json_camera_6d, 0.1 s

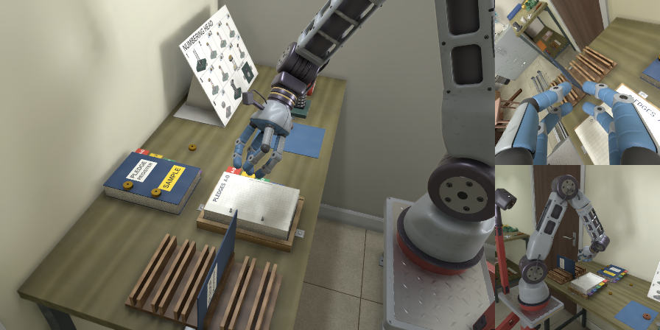R 4 4 813, -43 90 -11, -56 -17 81, 16, tips 18 -16 146, 18 16 147, -18 15 146, -18 -16 146. Base. Camera 747, 5 -76 -65
{"arm": {"position": [0.004, 0.004, 0.813], "rotation": [-0.710, -0.411, -0.572, -0.557, -0.170, 0.813], "gripper": 0.016, "thumb": [0.018, -0.016, 0.146], "index": [0.018, 0.016, 0.147], "middle": [-0.018, 0.015, 0.146], "ring": [-0.018, -0.016, 0.146]}, "base": [0.000, 0.000, 0.000]}

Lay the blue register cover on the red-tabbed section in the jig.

{"arm": {"position": [-0.007, 0.022, 0.778], "rotation": [-0.620, -0.294, -0.727, -0.694, -0.227, 0.684], "gripper": 0.016, "thumb": [0.018, -0.016, 0.146], "index": [0.018, 0.015, 0.147], "middle": [-0.018, 0.015, 0.146], "ring": [-0.018, -0.016, 0.146]}, "base": [0.000, 0.000, 0.000]}
